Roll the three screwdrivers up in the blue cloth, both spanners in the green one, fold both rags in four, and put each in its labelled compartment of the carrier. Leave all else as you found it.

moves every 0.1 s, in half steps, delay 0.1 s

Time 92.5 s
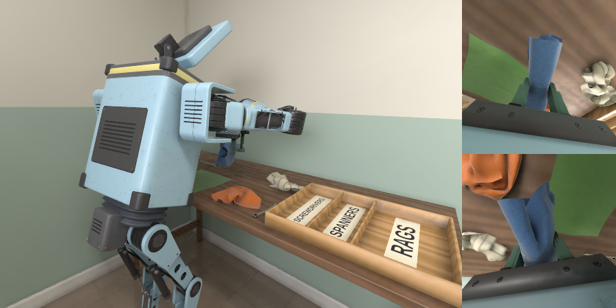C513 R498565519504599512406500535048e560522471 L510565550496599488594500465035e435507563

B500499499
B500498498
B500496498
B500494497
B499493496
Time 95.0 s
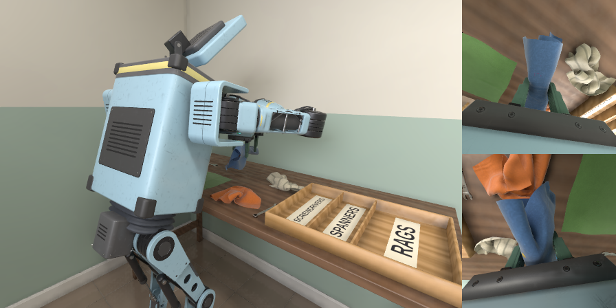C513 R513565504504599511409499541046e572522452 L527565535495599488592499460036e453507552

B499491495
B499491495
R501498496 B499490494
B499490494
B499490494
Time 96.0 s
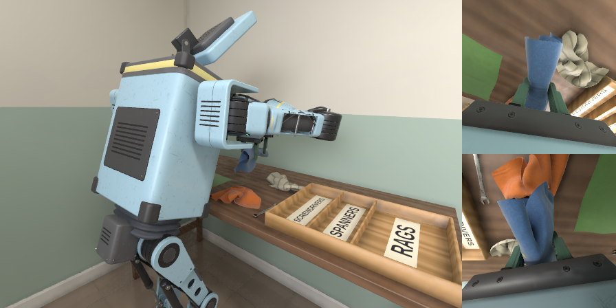C513 R523565495505599512410499544046e579522440 L538565525495599488590499456036e465507545

B499496498
B500498498
hold
B500499499
B500498499
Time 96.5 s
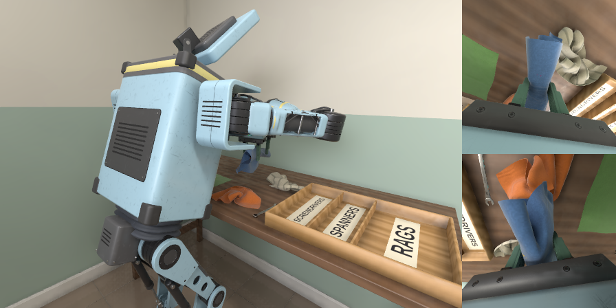C513 R525565492505599512411499545046e581522437 L540565523495599488590499455036e467507543

B499496498
B499494497
B499493496
B499492495
B499491495
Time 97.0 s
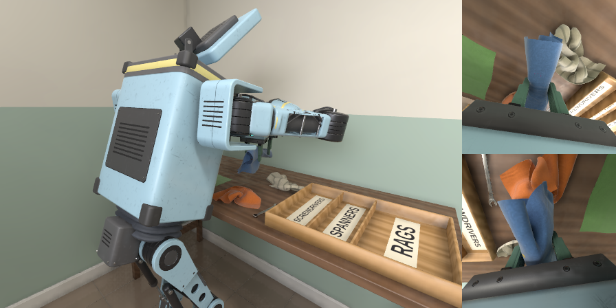C513 R527565490505599512411499546046e582522435 L543565520495599488589499455036e469507541

B499490495
B499490494
B499490494
B499490494
B499491495
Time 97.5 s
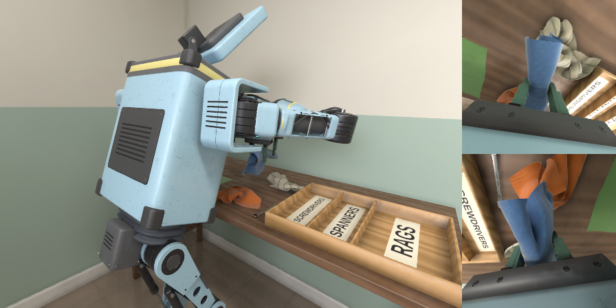C513 R532565484505599511412499548046e586522428 L548565514495599488588499453036e475507537

B499492495
B499492495
B500493496
B500495497
B500496498
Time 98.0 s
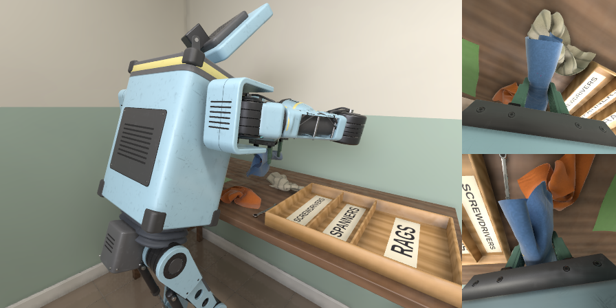C513 R536565480505599511413499549046e589522422 L553565509494599489587499451036e480507533

hold
R500498500498500499505 B500499499
B499499499
R500500500499500498500 B499497498
B500496498
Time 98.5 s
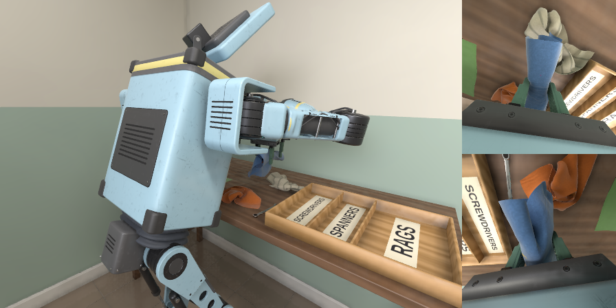C513 R537565479505599511413499550046e590522420 L554565508494599489587499451036e482507532

B500494497
B499493496
R502498499 B499492495
B499491495
B499490494
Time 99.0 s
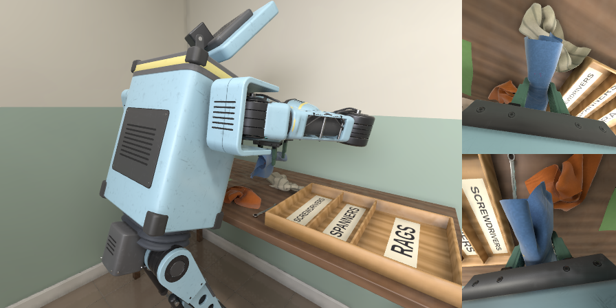C513 R539565475506599511414499551046e592522416 L557565504494599489586499450036e485507529

B499490494
B499490494
B499490494
B499491495
B499492495
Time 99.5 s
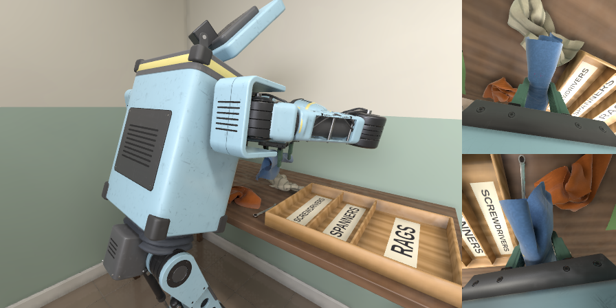C513 R544565469506599511415499553045e595522409 L562565498494599489585499448036e491507525

B499492496
B499493496
B499495497
B500497498
hold
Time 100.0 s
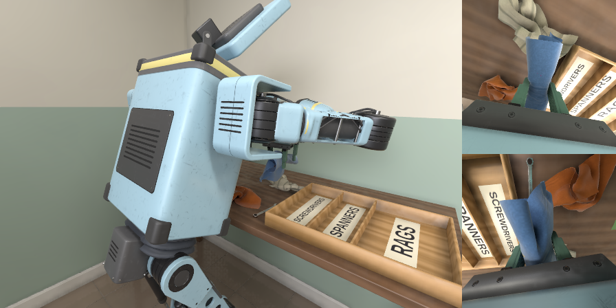C513 R547565464506599511416499554045e597522404 L566565493494599489584499446036e495507521

B500499499
B500498499
B500497498
B499495497
B499494497
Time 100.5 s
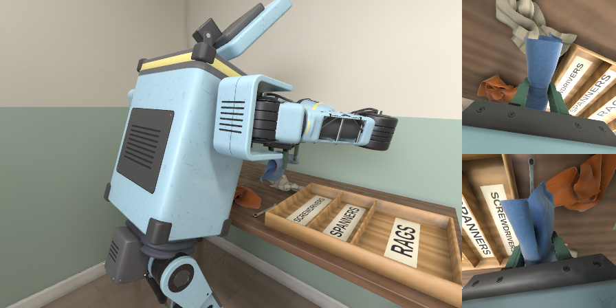C513 R548565463506599510416499555045e598522403 L567565492494599489584499446036e497507520

B499493496
B499492495
B499491494
B499490494
B499490494
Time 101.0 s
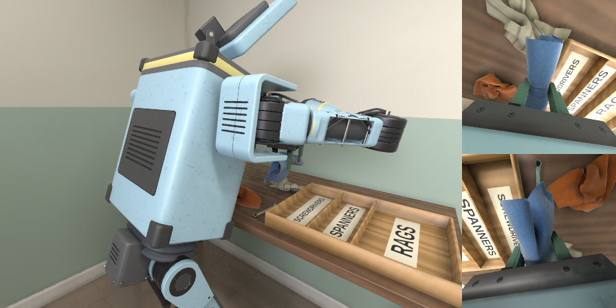C513 R551565459506599510417499556045e600522397 L571565487494599489583499444036e501507516

B499490495
B499490495
B499491495
B499492495
B499493495
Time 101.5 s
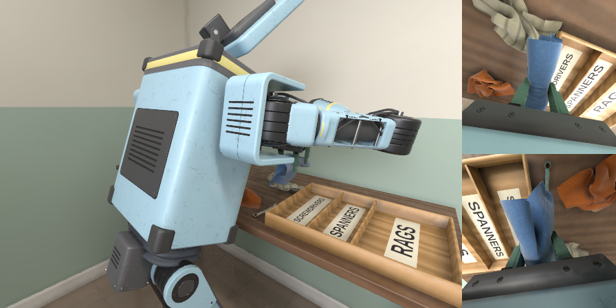C513 R556565453506599510418499558045e603522390 L576565480493599489582499443036e506507511

B500494496
B500495497
B500497498
hold
B499498500
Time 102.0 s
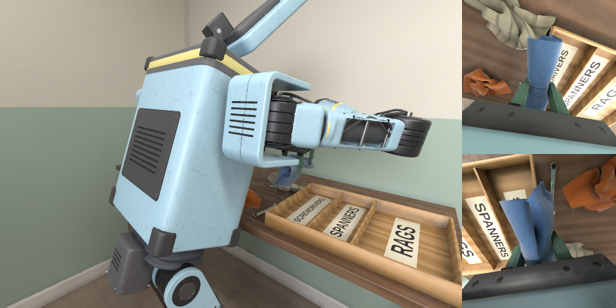C513 R558565449506599510419499559045e605522386 L579565476493599489581499442036e509507508

R500500500499500498505 B499496498
B499492496
B499489493
B499487492
B499485491
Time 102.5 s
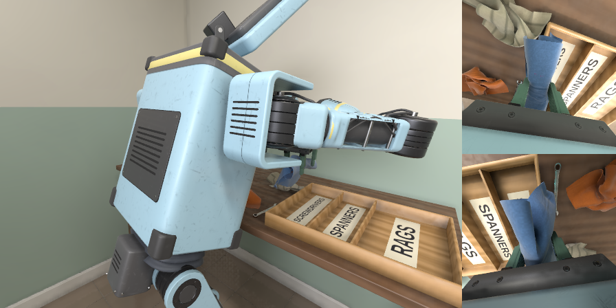C513 R560565446507599510420500560045e606522382 L581565473493599489581499441036e512507505

B498485492
B498486492
B499487492
B499489493
B499492496
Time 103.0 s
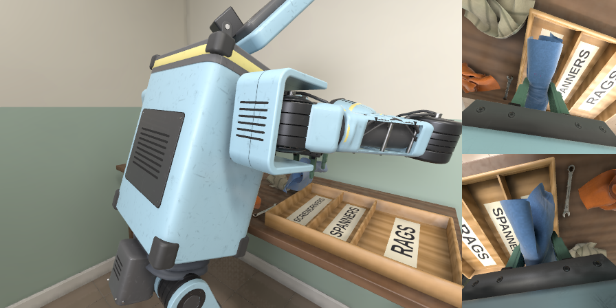C513 R566565436507599510422499562045e610522371 L587565462493599490579499438036e520507498

B499496498
hold
hold
hold
hold
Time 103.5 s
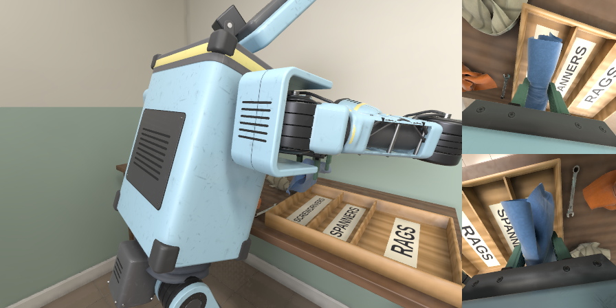C513 R567565434507599510422499563045e610522368 L589565460493599490578499437036e522507495

hold
hold
hold
R500500500500500500500 L500500500500502500500
hold
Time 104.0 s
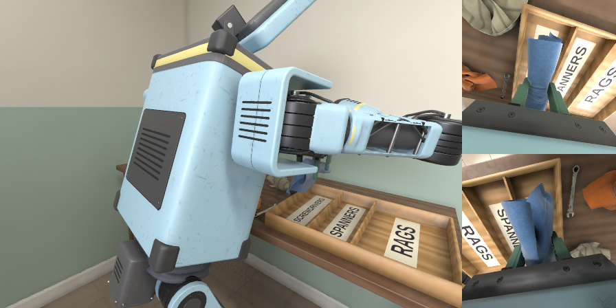C513 R567565434507599510422499563045e610522368 L589565460493599490578499437036e522507495

hold
hold
hold
hold
hold
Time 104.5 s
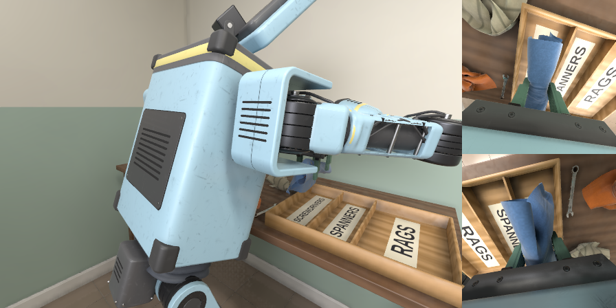C513 R567566434507599510423499563045e610522368 L589565460493599489578499438036e522507496

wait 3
R503500497499500498500 L501500498500502500500
R517508484493500494500 L517508484497502497500
R531518469490502489500 L531518469492504492500
R536524464489502487500 L534524464490504489500
R533526467491500487500 L531526469492504490500
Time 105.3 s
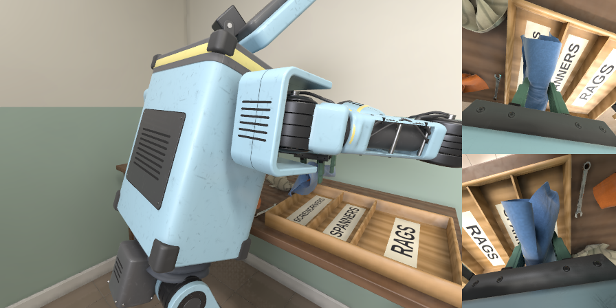C513 R572568429511599506423505564045e611522365 L594568455498599485577492437036e523510493

R525528477492500490500 L523528477493504494500
R517530484494502492500 L516530486495504495500
R511532490495502495500 L508534492
R505536495495500497500 L503538495499502498500e501516496
R503536497 L501538498
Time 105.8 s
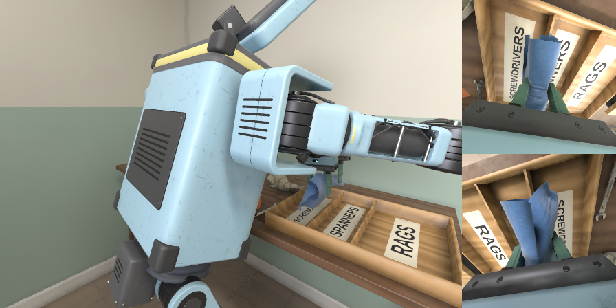C513 R577577425518598501424513564045e611525361 L599576450504598479576484437036e525517490

R502534499 L498534499
R498528501 L495528503
R492520508502500501500 L490522508503502503500
R484514514505500503500 L481514516507502506500
R481512518505500505500 L477512519508502508500
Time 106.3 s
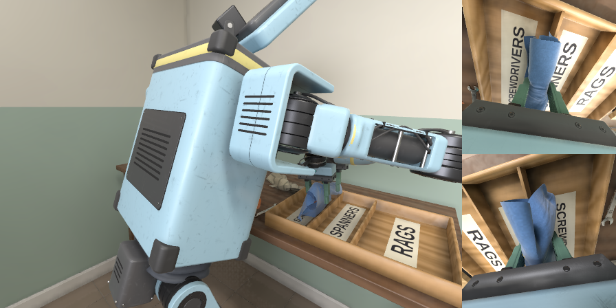C513 R576585426517599501424512564045e610530361 L598584451503598480576485437036e525521490

R480512520505500505500 L478514521508502508500
R481514518505500505500e497506512 L478516519506504508500
R481516516505500505505 L479518517506504508500
R484518514505500505500 L481518516506502508500
R484522512505500505500 L482522514506502508500
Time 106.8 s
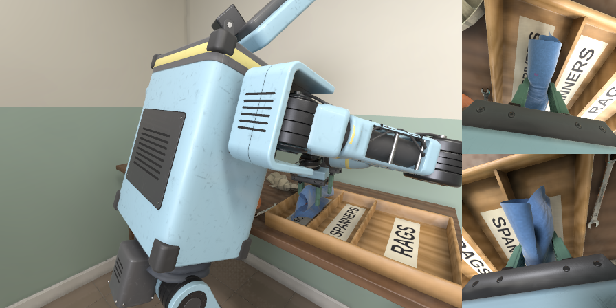C513 R570589431511599506424504564044e609533364 L593589456497599485577493437036e523521492

R487522511505500503500 L484520512506502508500
R487522509503500503500 L485522511
R489522510 L487522511503504503500
R490522508 L487522509503504503500
R492522506500500500500 L490522508e499502504
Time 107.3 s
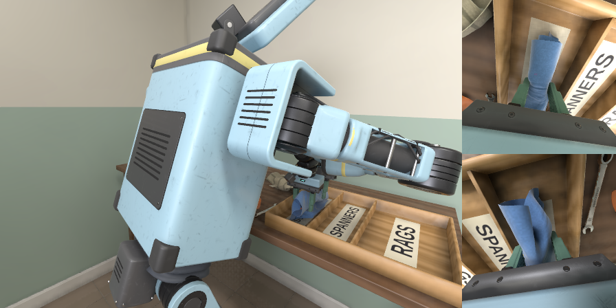C513 R567595434507599510424499565044e608538365 L589595459493599489577498436036e522524493

R492522506 L490522508e499502504
R495520505 L492518506
R497514505 L494514507
R498512501 L495512503
L496506501
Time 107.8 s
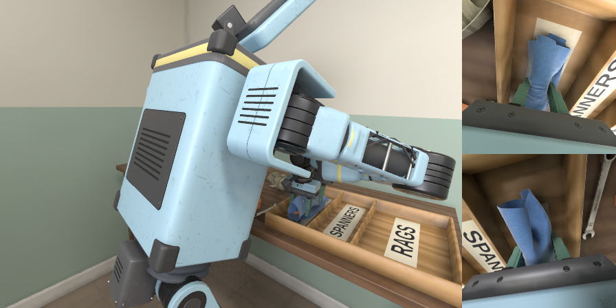C513 R565600435507599510424499565044e606542367 L587600461493599489577498436036e522526495

R500502500
hold
hold
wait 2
R500498500498498499509 L498506501501502502510
L498504501501502502503
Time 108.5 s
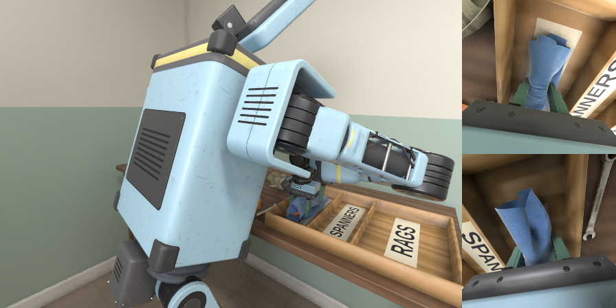C513 R565601435507599511424499565044e606542367 L587600461493599489577499437036e522526495

R500500500498500499518 L498504499499502502521
L501496498
R500498500 L501494498
R500490500 L502488501
R500480500 L502480501
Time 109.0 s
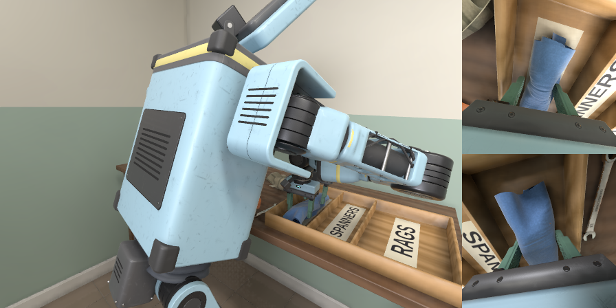C513 R565601435507599510424499565064e606542368 L587600461492599490577499436058e522526495

R500464500 L500468500
R501450498e509468504 L500458500
R501440498 L501448502
R500438500 L503444503
R500448500 L501448502
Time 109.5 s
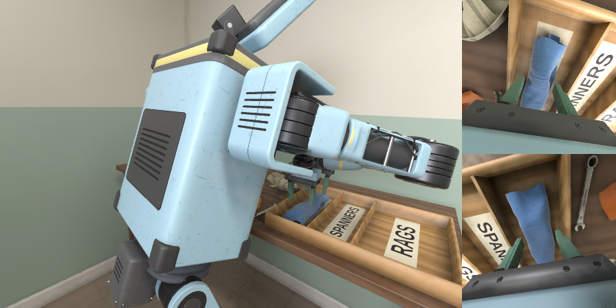C513 R565588435508599510424499565064e608536369 L587588461492599490577499436058e521521496

R499458498500500500496 L501452502500498500497e499468504
R496470499498500501500 L498458506502490499500
R495480503495502503497 L495462511505480497500
R488486507495504505500 L486466521507476498500
R483488508495504505496 L480464530507474498495
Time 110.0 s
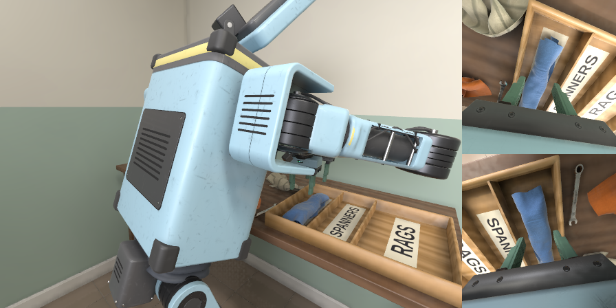C513 R564579435506600508424500565057e609531371 L586577463495599491583500444055e520513499

R479490509495502503500 L474464537507474498500
R476490512495504503496 L469466539507474498500
R474490514495504505500 L464470542507474498500e462468542
R474492514495504505496 L462476544504474499495e461468539
R474496512495504503500 L460484543504474499500
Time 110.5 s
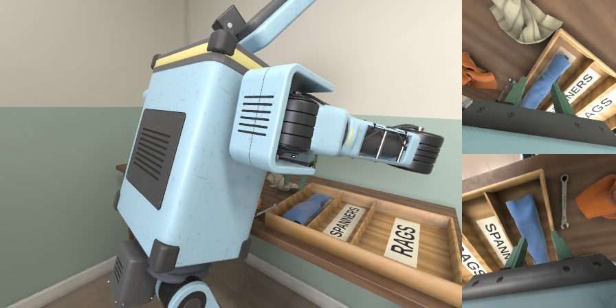C513 R557576438502600503427500568045e607530378 L578568474499600497594500466045e511505509

R477498510495502503500 L461488539507474498500
R477502508497502503500 L459494537504472499500
R479504511499502502496 L459498537502470501497
R477508510 L454502542500468500500e454488533
R475512510 L449504545500468500500
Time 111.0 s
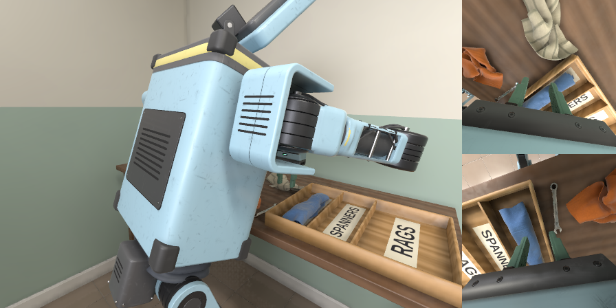C513 R551576441500600500428500570041e604531386 L567566484500600500600500493042e500500519

R474516512500502500500 L447502546499468502500
R474520512500502500497 L445504545499468502497
R475520510 L447504546500468500500
R475520510 L447506546502468501500e443498527
R477520508500502500500 L449504545502468501500e444494523
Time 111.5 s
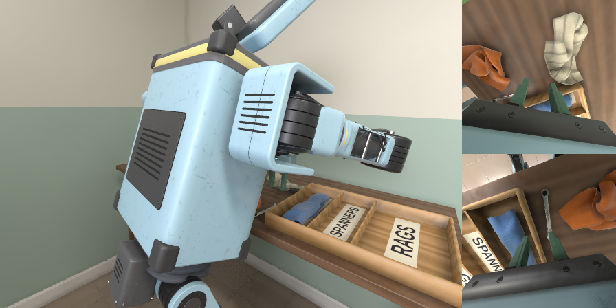C513 R544581444500600500429500570038e601534392 L552567497501600500597500524039e484499529

R480520507500502500496e490508516 L454504540500468500500e447496519
R481518508e490504514 L460504535499466502500
R486514507 L467502531499468502496
R489514503500502500500 L476504521500468500500
R493508502 L484502512500468500500
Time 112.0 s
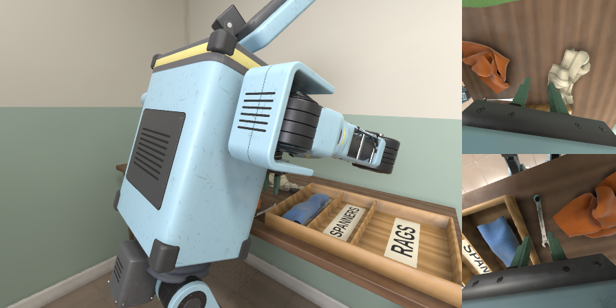C513 R539586446500600500430500571034e598537397 L541568507500600500585500553035e471499534

R498504501 L492500506500478500500
hold
hold
R499522504500502500497
R498542508500502500496
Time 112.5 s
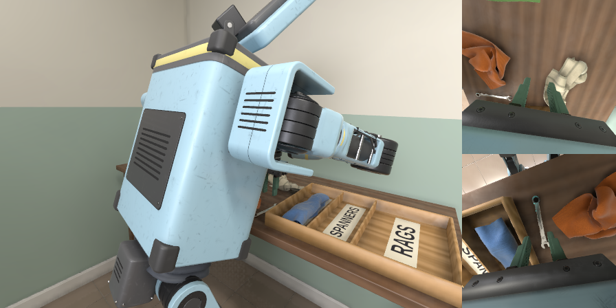C513 R538587446501600500430500572034e597538397 L539568508500600500577500563035e468499535

R497548505
R498542506502502501500
R499538504 L500500500
R499532504
R498526501
